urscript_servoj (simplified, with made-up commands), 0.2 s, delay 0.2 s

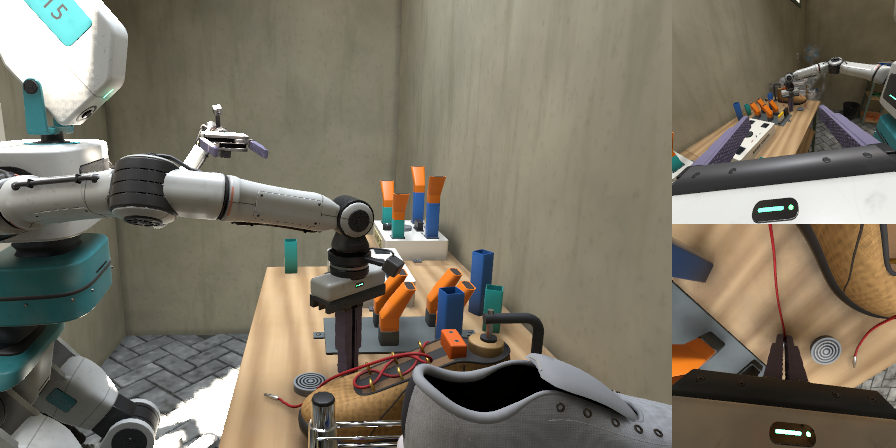R joints 102 33 -122 51 -66 78 71, 608 -348 12, 0 0 -100, -85 -53 0, 5. L joints 33 50 18 101 -58 89 -31, 439 274 323, 32 -94 -15, -94 -33 7, 128. Torso joints 214. Base. Camera 445 -1091 431, 18 96 -22, 98 -18 1
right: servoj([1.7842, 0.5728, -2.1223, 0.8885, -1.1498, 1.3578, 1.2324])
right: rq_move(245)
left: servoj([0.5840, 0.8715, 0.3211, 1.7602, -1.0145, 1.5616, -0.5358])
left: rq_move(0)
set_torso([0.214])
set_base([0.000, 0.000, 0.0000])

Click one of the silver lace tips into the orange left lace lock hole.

right: servoj([1.7350, 0.5955, -1.9947, 0.8895, -1.2540, 1.4029, 1.2506])
right: rq_move(254)
left: servoj([0.5850, 0.8719, 0.3203, 1.7599, -1.0144, 1.5614, -0.5353])
set_base([0.000, 0.000, 0.0004])
